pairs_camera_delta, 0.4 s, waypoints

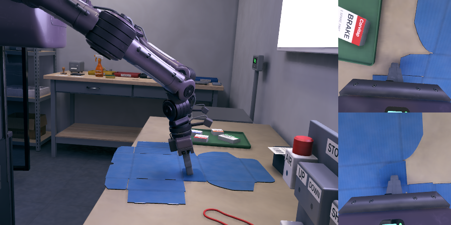R 64 184 1058, 20 96 20, 4 20 -98, 0. L 57 133 1355, 0 98 20, 4 20 -98, 0. Base. Camera 408, 6 -98 -20

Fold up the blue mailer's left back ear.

R: position x=+0 y=+6 z=+2 rotation rx=+0.2 ry=-0.1 rz=+0.1 grip=+1 | L: position x=+2 y=+3 z=-16 rotation rx=-0.5 ry=+0.1 rz=+0.0
